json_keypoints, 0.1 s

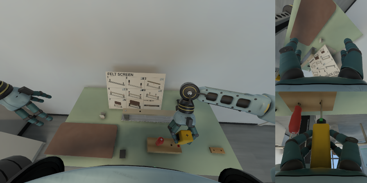R 236 -186 221, -62 1 -79, -1 -100 0, 35, tips 18 -26 130, 19 26 130, -19 26 130, -19 -25 131. L 302 429 312, 10 -14 -98, 82 58 0, 112, tips 19 66 131, 19 -66 131, -19 -66 131, -19 66 131. Base. Camera 129 5 679, 63 3 -78, 5 -100 0
{"right": {"points": [309.8, -187.0, 315.2, 236.0, -158.5, 220.9, 235.2, -213.7, 221.0], "thumb": [18.3, -25.6, 130.1], "index": [18.6, 25.9, 130.1], "middle": [-18.6, 26.5, 130.4], "ring": [-18.6, -25.0, 130.8]}, "left": {"points": [289.8, 446.6, 430.0, 356.0, 467.4, 312.0, 248.6, 391.1, 311.9], "thumb": [18.6, 66.1, 131.0], "index": [18.6, -66.1, 131.1], "middle": [-18.6, -66.1, 131.0], "ring": [-18.6, 66.1, 131.0]}, "base": [0.0, 0.0, 0.000]}

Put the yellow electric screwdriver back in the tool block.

{"right": {"points": [308.8, -187.3, 317.0, 235.1, -166.0, 222.5, 234.5, -206.3, 222.5], "thumb": [18.3, -1.8, 121.7], "index": [18.6, -10.3, 113.8], "middle": [-18.6, -9.3, 114.6], "ring": [-18.6, 10.3, 114.7]}, "left": {"points": [288.9, 446.7, 430.0, 355.3, 467.6, 312.2, 248.0, 391.3, 311.8]}, "base": [-0.2, -0.1, 0.000]}
